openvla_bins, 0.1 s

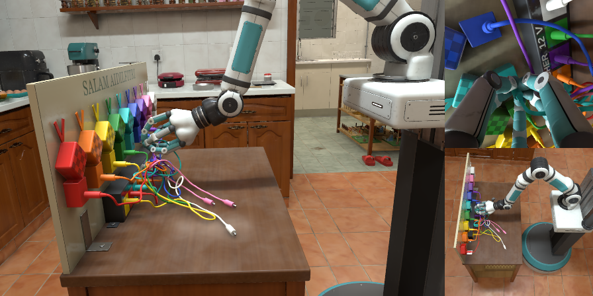R -203 -12 945, -89 43 15, 12 54 -83, 3, tips 0 -9 145, 7 -3 142, 4 7 143, -5 10 145, -17 -5 144. Base. Camera 1184, -4 -96 -28

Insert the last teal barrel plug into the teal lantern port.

127 128 128 128 128 128 60 128 128 128 128 128 128 128 128 128 128 128 128 128 128 128 128 128 128
